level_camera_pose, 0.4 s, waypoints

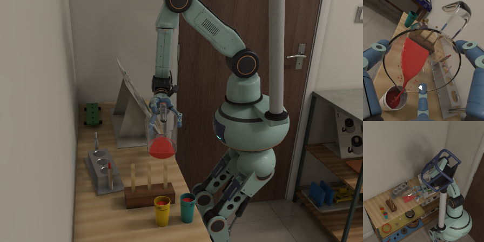R -56 543 1198, 5 26 -96, -99 -12 -8, 111, tips 0 -65 146, 54 30 147, -55 30 147. Base. Camera 697, 1 41 91, 100 -3 0
R486636550505526404401488492111t500500500i500500500m500500500 B500500500

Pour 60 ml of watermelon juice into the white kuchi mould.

R486636550505524403401488492096t500531499i463473493m536477495
